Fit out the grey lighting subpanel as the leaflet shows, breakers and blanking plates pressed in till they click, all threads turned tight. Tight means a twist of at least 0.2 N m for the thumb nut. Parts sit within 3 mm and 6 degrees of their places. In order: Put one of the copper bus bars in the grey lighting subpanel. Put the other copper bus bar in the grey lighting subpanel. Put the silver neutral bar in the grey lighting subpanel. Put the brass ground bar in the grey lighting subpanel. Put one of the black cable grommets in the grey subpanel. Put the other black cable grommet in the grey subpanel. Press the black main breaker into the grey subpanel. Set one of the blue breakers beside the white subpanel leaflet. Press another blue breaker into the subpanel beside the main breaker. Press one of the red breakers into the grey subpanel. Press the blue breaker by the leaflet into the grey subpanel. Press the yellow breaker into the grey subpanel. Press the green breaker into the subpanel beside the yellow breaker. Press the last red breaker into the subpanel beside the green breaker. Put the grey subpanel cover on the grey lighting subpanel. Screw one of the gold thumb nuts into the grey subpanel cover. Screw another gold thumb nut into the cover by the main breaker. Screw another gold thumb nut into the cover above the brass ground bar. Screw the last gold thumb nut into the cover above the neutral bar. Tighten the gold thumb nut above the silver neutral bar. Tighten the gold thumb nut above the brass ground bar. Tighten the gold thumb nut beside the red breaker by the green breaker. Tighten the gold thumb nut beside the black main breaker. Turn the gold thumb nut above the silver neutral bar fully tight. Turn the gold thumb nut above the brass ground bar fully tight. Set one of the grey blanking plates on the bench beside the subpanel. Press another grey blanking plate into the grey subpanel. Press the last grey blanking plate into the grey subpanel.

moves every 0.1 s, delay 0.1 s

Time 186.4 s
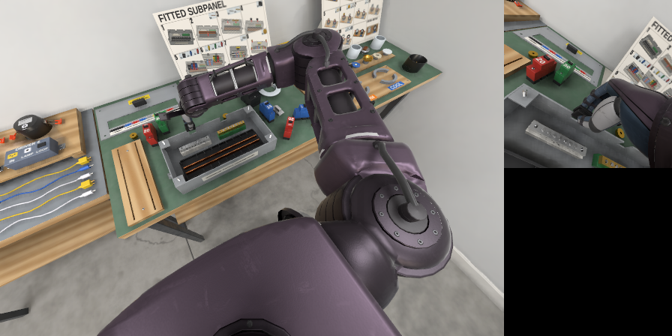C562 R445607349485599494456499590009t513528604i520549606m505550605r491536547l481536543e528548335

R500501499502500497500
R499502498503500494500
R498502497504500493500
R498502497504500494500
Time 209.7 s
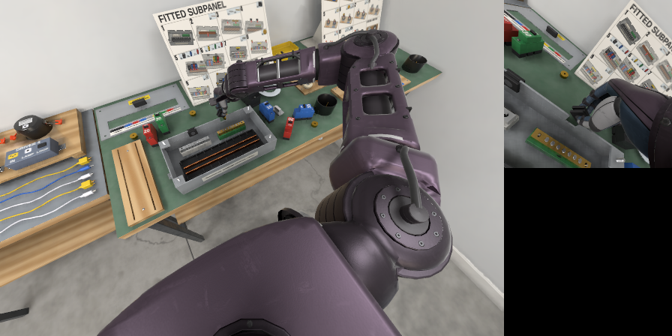C562 R470608367490600500450495586009t512527605i521548606m505549606r491536547l482535543e550547332

hold
hold
hold
R500504499
R499508499t503515494
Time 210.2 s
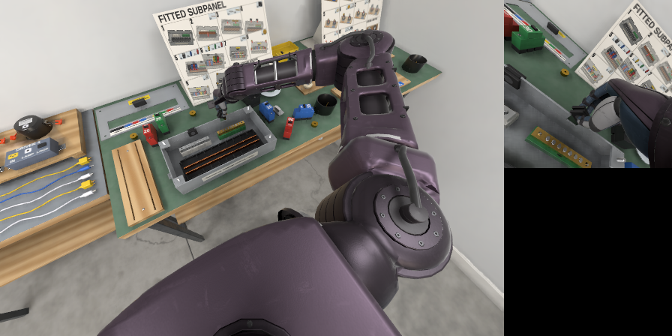C562 R470609366492600501450495586009t512527605i521548606m505549606r491536547l482535543e549547332

R499509499
R500506499
R500503499
hold
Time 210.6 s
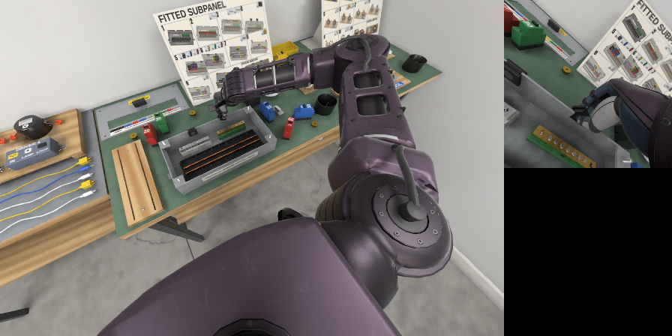C562 R470612366492600501450495586009t513527604i521548606m505549605r491536547l482535543e549549332

hold
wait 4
R500493499
R500487499
R499483499
